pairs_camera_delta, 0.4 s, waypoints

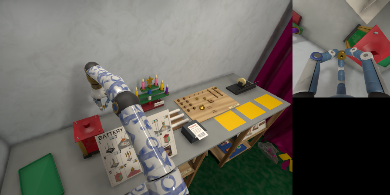R -259 55 867, 1 77 64, -81 38 -44, 20, tips 0 -16 146, 17 9 146, -16 9 146. Base. Camera 857, 0 -76 -65

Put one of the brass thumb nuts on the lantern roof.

position x=-1 y=+0 z=+1 grip=-15 thumb thumb_x=+0 thumb_y=+9 thumb_z=-4 index index_x=-9 index_y=-7 index_z=-5 middle middle_x=+8 middle_y=-6 middle_z=-4 | base forward=+0 left=+51 turn_left=+0.0
